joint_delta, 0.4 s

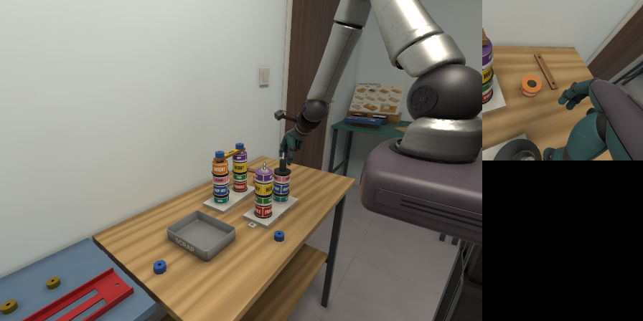R joints 32 41 7 121 23 -22 -4, 483 -198 962, 13 11 -99, 69 -73 1, 67, tips 15 6 124, 24 88 125, 6 88 125, -10 41 66, -22 40 59. Torso joints 815. Base. Camera 61 599 1283, 59 -73 -35, -78 -63 0

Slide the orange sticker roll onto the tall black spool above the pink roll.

R665690638296336525581501t500500500i500500500m500500500r500499500l500500501 B500500500
